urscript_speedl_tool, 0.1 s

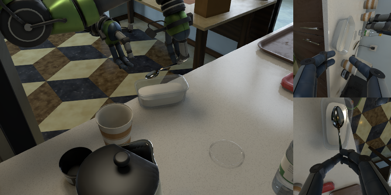R 84 397 676, 10 98 16, -39 -11 91, 0, tips 0 -6 145, 12 4 146, -12 4 146. L -68 431 724, 48 53 -70, 30 -85 -43, 34, tips 0 26 145, 12 -25 147, -12 -25 147. Camera 534, -2 63 78, 100 2 0

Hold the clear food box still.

speedl(in_tool([0.000, 0.000, 0.000, 0.00, 0.00, 0.00]), a=5) # right
rq_move(255) # right
set_thumb([0.000, 0.000, 0.000]) # right
set_index([0.000, 0.000, 0.000]) # right
set_middle([0.000, 0.000, 0.000]) # right
speedl(in_tool([0.000, 0.000, 0.000, 0.00, 0.00, 0.00]), a=5) # left
rq_move(187) # left
set_thumb([0.000, 0.000, 0.000]) # left
set_index([0.000, 0.000, 0.000]) # left
set_middle([0.000, 0.000, 0.000]) # left
